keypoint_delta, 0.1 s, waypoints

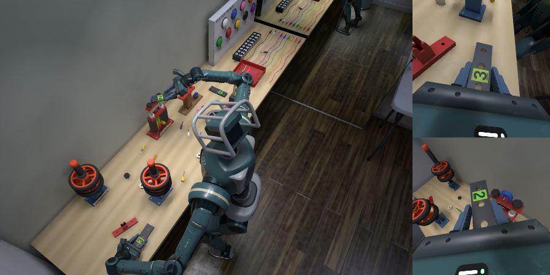R -232 1142 1117, -81 55 -20, -25 -1 97, 44. L -356 1506 441, 41 54 74, 87 0 -49, 44. Base. Camera 1521, -1 81 59, 100 1 0

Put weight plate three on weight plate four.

R501500499495499512502499493 L500500500491499505508500495 B500500500
